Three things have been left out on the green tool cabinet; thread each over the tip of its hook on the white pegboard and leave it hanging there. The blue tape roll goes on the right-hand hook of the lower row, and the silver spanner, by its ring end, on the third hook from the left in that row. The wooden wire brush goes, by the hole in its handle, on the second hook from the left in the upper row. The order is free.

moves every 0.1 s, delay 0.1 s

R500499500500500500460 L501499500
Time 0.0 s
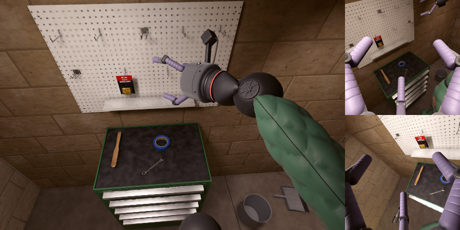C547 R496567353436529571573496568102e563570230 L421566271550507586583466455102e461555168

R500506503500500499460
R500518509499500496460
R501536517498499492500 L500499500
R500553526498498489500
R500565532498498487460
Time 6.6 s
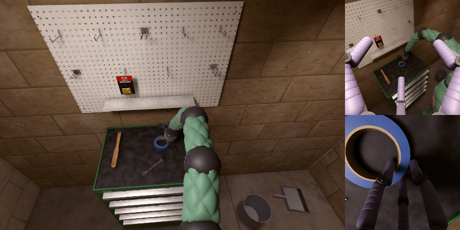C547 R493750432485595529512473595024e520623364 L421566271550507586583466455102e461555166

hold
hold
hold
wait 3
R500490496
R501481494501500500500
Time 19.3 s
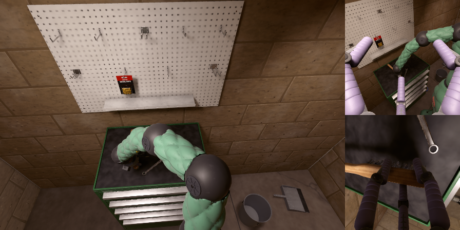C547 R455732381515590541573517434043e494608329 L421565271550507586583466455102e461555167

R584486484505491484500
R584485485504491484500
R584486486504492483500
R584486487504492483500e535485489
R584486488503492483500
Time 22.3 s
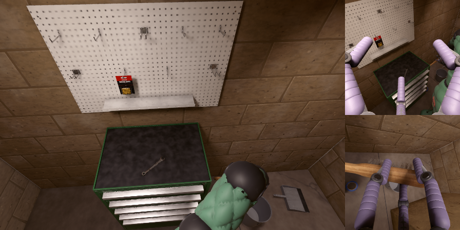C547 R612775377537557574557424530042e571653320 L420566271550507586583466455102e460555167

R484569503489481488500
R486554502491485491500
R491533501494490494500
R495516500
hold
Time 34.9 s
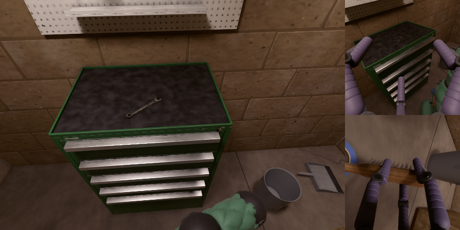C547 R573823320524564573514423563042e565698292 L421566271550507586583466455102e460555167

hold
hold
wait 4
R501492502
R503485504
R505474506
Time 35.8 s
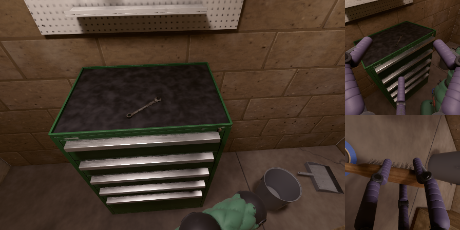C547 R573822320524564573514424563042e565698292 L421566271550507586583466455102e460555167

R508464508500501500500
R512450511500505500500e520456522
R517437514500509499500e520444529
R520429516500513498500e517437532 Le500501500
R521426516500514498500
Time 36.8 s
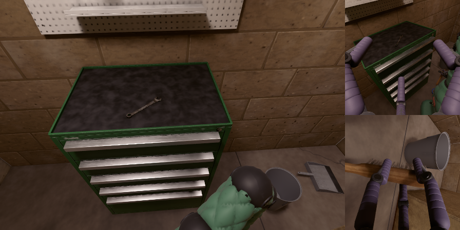C547 R587773331544565563529424558042e574646313 L421565271550507586583466455102e460555167

R528417516502516502500
R529416516502516503500
R530415516502516504500
R530415516502516505500
R531415516503516505500
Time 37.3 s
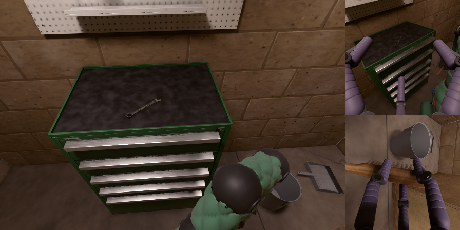C547 R597743337553566554543425549042e570616316 L421565271550507586583466455102e460555167

R531414516503516506500
R530414516503516507500
R530413516503515507500
R529414516503515508500
R529413516503514509500
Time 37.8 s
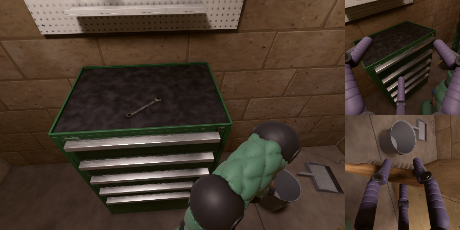C547 R610708343558569544559428536042e556581310 L421565271550507586583466455102e460555167

R528413517503514510500
R525417517503513510500
R519434514503510508500
R513453510502507505500
R508469506502505504500
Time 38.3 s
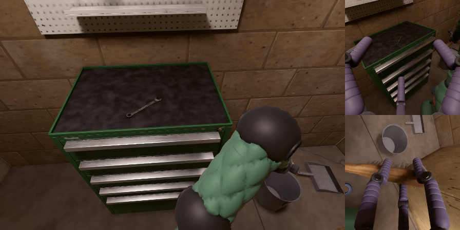C547 R621674351556575536574436520042e539560298 L421565271550507586583466455102e460555167

R507473505501504503500e496487498 L500499499e500501500
R506474505501503503500e501483502 Le500500499
R506476505501503503500e504480505 Le501501501
R506477505501503503500e504483504 Le501501501
R508467508502505505500
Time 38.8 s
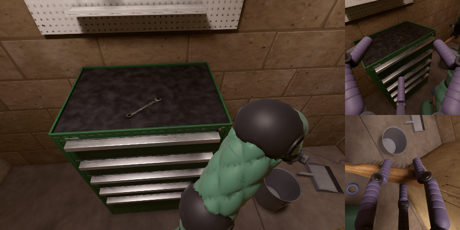C547 R623664353554577534578439515042e539554298 L421566271550507586583466455102e461556168

R510447513502507508500
R511427519502509511500
R508416523502509513500
R502414526502508515500
R494415530502507517500
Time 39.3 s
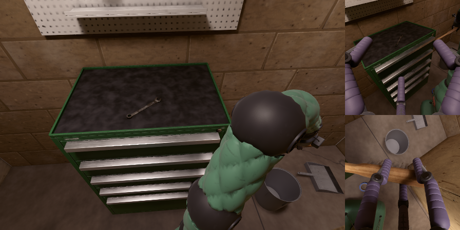C547 R627640360547583530586450505042e535550296 L421566271550507586583466455102e461557168

R483419533502504518500
R470425537501502520500
R455435539500499520500
R440447541499496520500
R429462540498494520500
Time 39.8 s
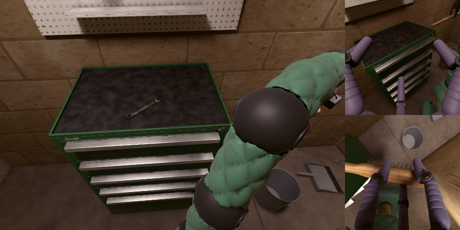C547 R617610374525592529596474500042e538550297 L421566271550507586583466455102e461557168

R421475538498493519500
R417487536497493518500
R414496534496493517500
R413503532495492516500
R413509530494492515500
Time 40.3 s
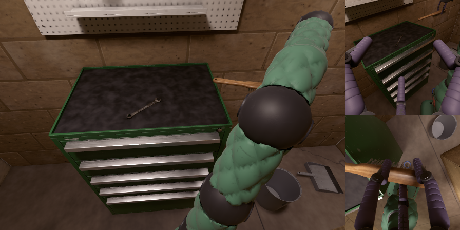C547 R588602388502596526600496509042e539551299 L421566271550507586583466455102e461557168

R413513528494492514500
R414517526494493513500
R414521525493493512500
R414523524492493511500
R425527520493494509500
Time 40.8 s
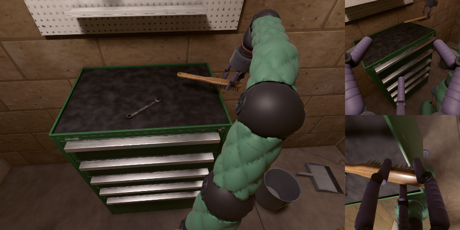C547 R553608400482597516597515518042e541554305 L421566271550507586583466455102e461557168

R446531514496495507500
R469533507
R486530502
R494523500
R498515499500500501500
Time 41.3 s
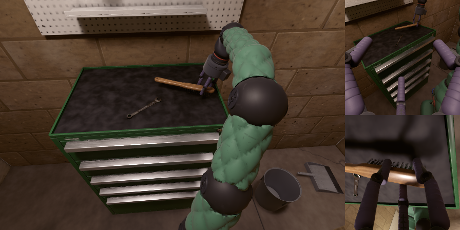C547 R532620405473596509594524523042e540557313 L421566271550507586583466455102e461557167

R500508499
R500503499
R500500499500500500500
hold
hold
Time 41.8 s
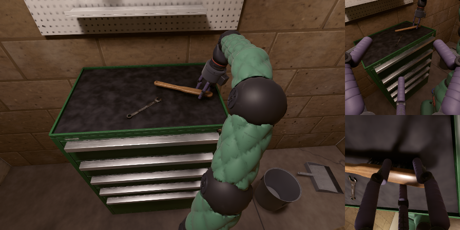C547 R531625406473596508594525523042e540557314 L421566271550507586583466455102e461557168

R500499499500500499516
hold
hold
R500500499500500500500
hold
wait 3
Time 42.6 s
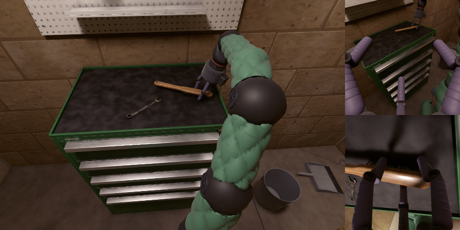C547 R531625406473596508594525523059e540558314 L421566271550507586583466455102e461557168

hold
R500497498
R500497497
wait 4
R503489498
R506480496
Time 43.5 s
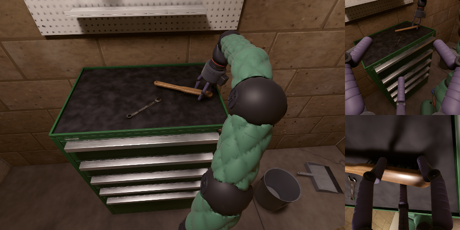C547 R531625405473596508594525523059e540557314 L421566271550507586583466455102e461557167

R515467494501500498500
R526461490502499496500
R547462483504498490500
R565470475506497485500
R576484466507496482500
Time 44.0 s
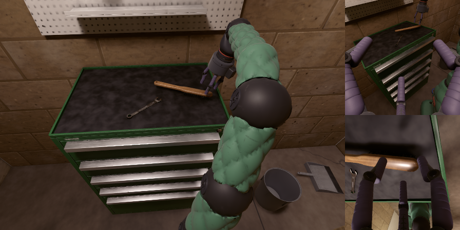C547 R539614403477597510595520524059e540556310 L421566271550507586583466455102e461557167

R578498460507495481500
R573515455506494481500
R567529451505494482500
R557544449503494484500
R548554449502494485500
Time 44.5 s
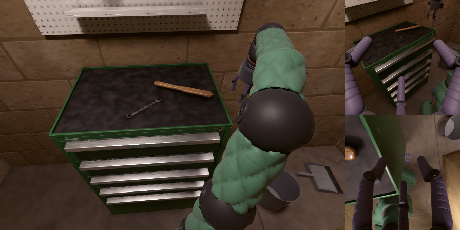C547 R572616386502598520594492532059e536549292 L421566271550507586583466455102e461557168

R538563450501494487500
R530569452500494489500
R523573453499495491500
R517576455498495492500
R512578457498495493500
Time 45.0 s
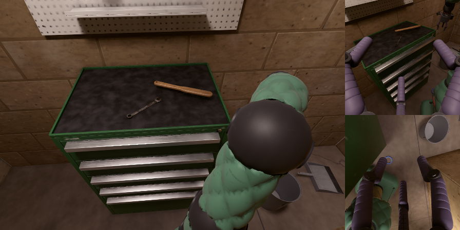C547 R586643367516596522589477540059e531549288 L421566271550507586583466455102e461557168

R508580458498494494500
R504581460497494495500
R500582461497495496500
R497582463497495497500
R495583464497495497500
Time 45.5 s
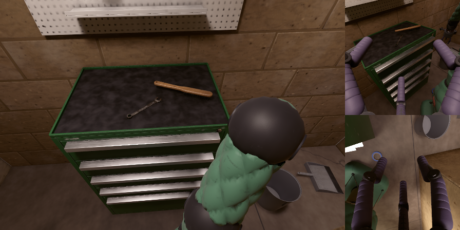C547 R589673352521596520584472547059e535552294 L421566271550507586583466455102e461557168

R493583466497495498500e541533540
R490584466497495498500e546539542
R488584468497495499500e550548544
R487584467497495499500
R485584469497495499500
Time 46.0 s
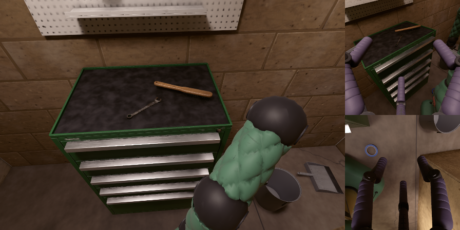C547 R586711338522596517579472555059e556571314 L421567271550507586583466455102e461557168

R484583470497495500500
R482584471497495500500
R480584472497495501500
R478584474497496501500
R476583475497496501500
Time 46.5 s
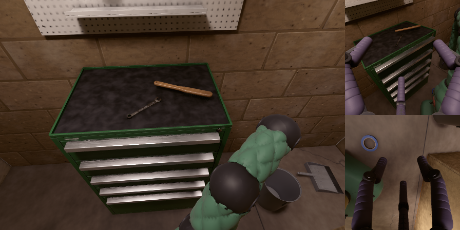C547 R581742327521597514575475561059e570596325 L421566271550507586583466455102e461557168

R475583476497496501500
R474582476497495502500
R474582478497496502500
R473582479497496503500
R471582480497496503500
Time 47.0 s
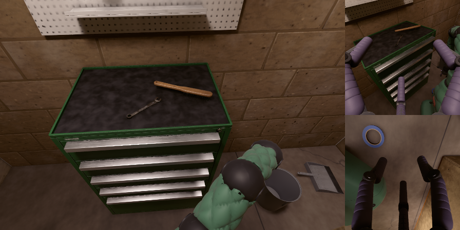C547 R570780317517598510572480567059e577641331 L421566271550507586583466455102e461557168

R471581481497495503500
R470580482497495504500
R469580483497496504500
R468580484498496504500
R467580485498496504500
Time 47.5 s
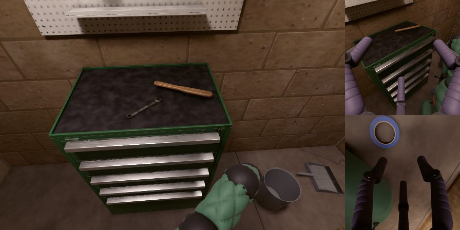C547 R558815310511599506568488572059e570676327 L421566271550507586583466455102e461557168

R467579486498496505500
R466576487498497505500
R470565489498497505500
R476550491
R486530495
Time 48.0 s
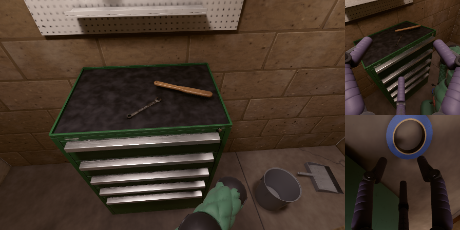C547 R545847304504600503565494576059e556703318 L421566271550507586583466455102e461557168

hold
hold
hold
R499499499500500501500
hold
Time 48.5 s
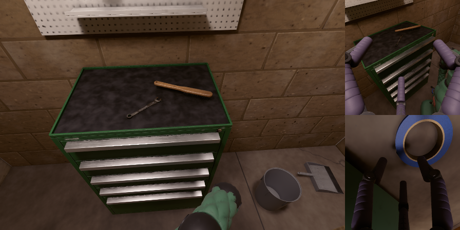C547 R543852303504600503565495576059e554707316 L421566271550507586583466455102e461557168

hold
hold
R500506501500500500484
R500513501
R500522501
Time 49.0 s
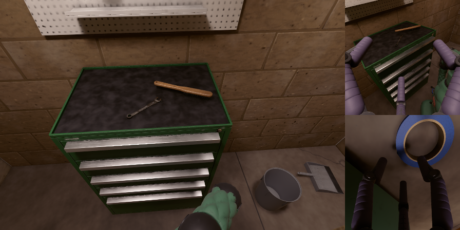C547 R543853303503600503565496576059e554707316 L421566271550507586583466455102e461557168

R501526502
R500527501
R500524501
R500518501
R501513501
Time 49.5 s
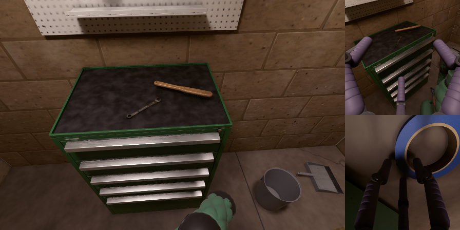C547 R543865304503600503565496576043e547717308 L421566271550507586583466455102e461557168

hold
R501503500
hold
hold
hold
hold
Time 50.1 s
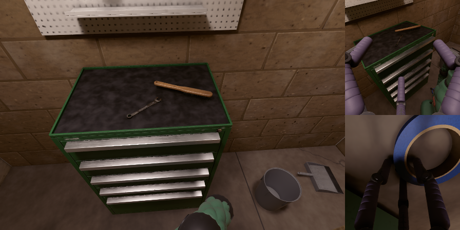C547 R543867304503600503565496576043e545719307 L421566271550507586583466455102e461557168

hold
R500499501
R500500502
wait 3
R499499499500500500460
R499499499500500500460
R500499499500500500460
R500499500
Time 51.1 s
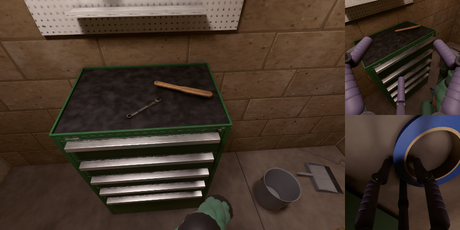C547 R543867304503600503565496576043e545720307 L421566271550507586583466455102e461557168

hold
R500499500500500500465
hold
hold
hold
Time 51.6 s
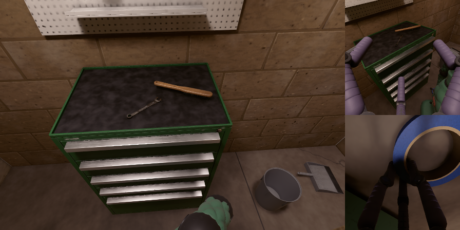C547 R543867304503600503565496576024e545720307 L421566271550507586583466455102e461557168

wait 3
R500498500
R500496500 L500496499
R500492500e501494502 L500492499e500493500
R500488500e501489501 L500488499e500488500
R500483501e500485500 L500483499e500483500
R500479500e499481499 L500480499e500480500
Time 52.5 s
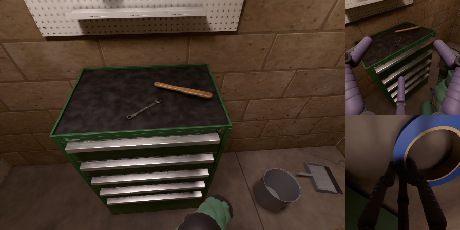C547 R543867304503600503565496576024e546719307 L421566271550507586583466455102e461557168

R500475500e500477501 L500476499e500478500
R501471500e502473503 L501472499e500476500
R500468500e504470504 L501469499e500474499
R500468500e503470504 L501469499e500474499
R500471500e501473502 L500471499e500474500
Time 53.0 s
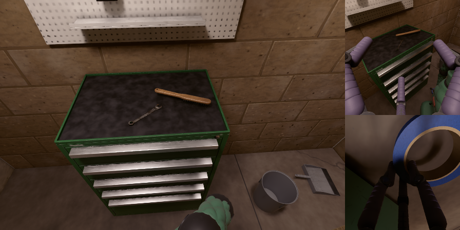C547 R543866305503600503565496576024e547718308 L421565271550507586583466455102e461557167

R499472499e500474500 L500472499e500474500
R500472501e500474500 L500472499e500474500
R500472500e500473500 L500472499e500474500
R501472500e500473500 L500472499e500474500
R501473500e500475499 L500473499e500474500
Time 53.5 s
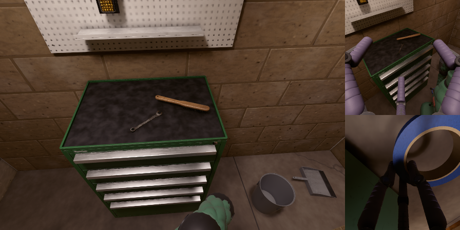C547 R543865304503600503565496576024e547718309 L421565271550507586583466455102e461557167

R500474500e499475499 L500474499e500474500
R500474500e499476499 L500475499e500474500
R499474500e499476499 L500475499e500475500
R500474500e500475500 L500474499e500476500
R500474500e501475501 L500474499e501476500
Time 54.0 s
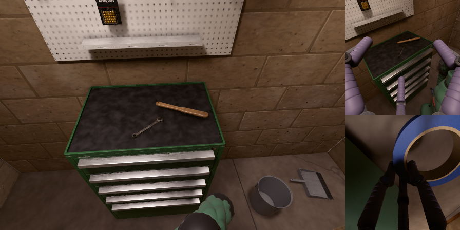C547 R543866304503600503565496576024e547719308 L421565271550507586583466455102e461558167

R500473500e500475500 L501473499e501475500
R500471500e500473500 L501471498e501473500
R501471500e500473499 L500471498e500472500
R500472500e500473500 L500472498e500473500
R500472500e500474500 L500473499e500474500
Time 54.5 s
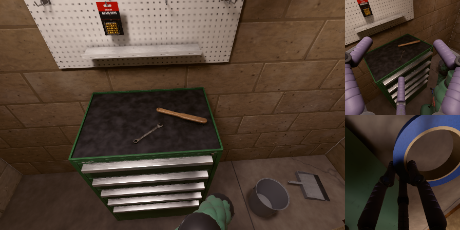C547 R543866304503600503565496576024e547719309 L421564271550507586583466455102e461558167

R500472500e500474500 L500473499e500474500
R500472500e500474500 L500472499e500474500
R500473500e500475500 L500473499e500474500
R500473499e500475500 L500473499e500474500
R500473499e500475500 L500473499e500474500
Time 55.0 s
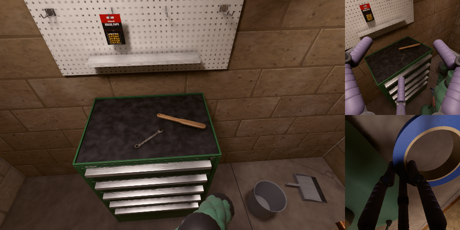C547 R543865305503600503565496576024e547719309 L421564271550507586583466455102e461558167

R500473500e500475499 L501473499e500474500
R501473500e499475499 L501474499e500474500
R500474500e499475499 L501474499e500474500
R500473500e500474500 L500473499e500474500
R500473500e500475500 L500473499e500474501
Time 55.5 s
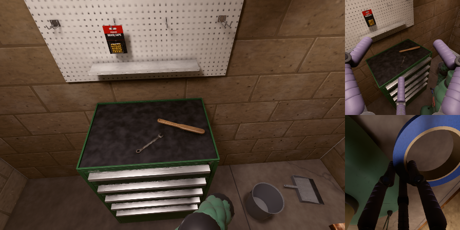C547 R543866304503600503565496576024e547718309 L421565271550507586583466455102e461557167

R500471500e500472500 L500471499e500473500
R500472500e499473499 L500472498e500473500
R500472499e500474499 L500473498e500474500
R500473500e500475500 L500474499e500475500
R501474500e500475500 L500474499e500475500
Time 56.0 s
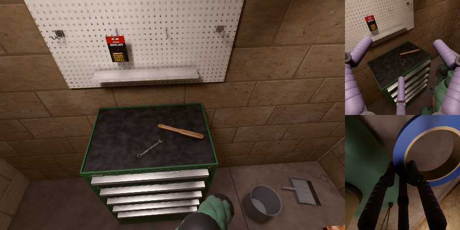C547 R543865304503600503565496576024e547719308 L421565271550507586583466455102e461558167

R500473500e500475500 L500473499e500475500
R500473499e500475500 L500473499e500475500
R500473500e500475500 L500474499e500474500
R500473500e500475500 L501473499e500474500
R500474500e499475499 L501474498e501473500
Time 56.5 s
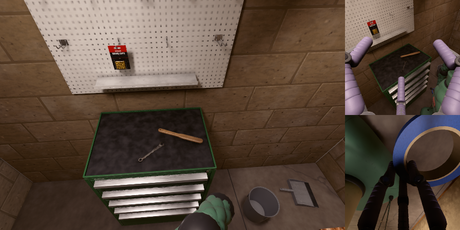C547 R543865304503600503565496576024e547719309 L421565271550507586583466455102e461558167

R500474500e498475498 L500474498e501473500
R500476499e497477496 L500476498e500473501
R500479499e495480494 L500479499e500475501
R500483499e496484496 L500484499e500480501
R500488500e498489498 L501488499e500487500
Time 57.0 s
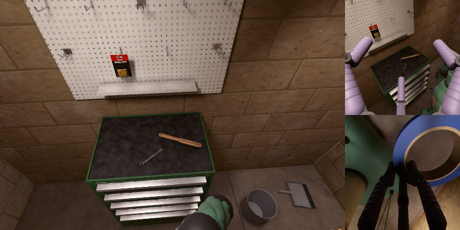C547 R543867304503600503565496576024e546719307 L421566271550507586583466455102e461557168

R500492500e500494500 Le500493500
L501495499
hold
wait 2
R500496499 L500496498
R500490499e500492500 L500490499e500492500
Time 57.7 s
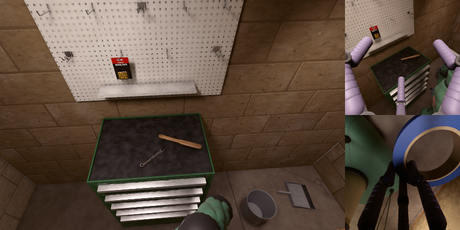C547 R543867304503600503565496576024e546719307 L421567271550507586583466455102e461557168

R500481500e500483500 L500482499e500483500
R501472500e501474501 L500472499e500475500
R501466501e503468504 L500466498e500472499
R500467500e503469504 L500467498e500473499
R500470500e502472503 L501470498e500474499
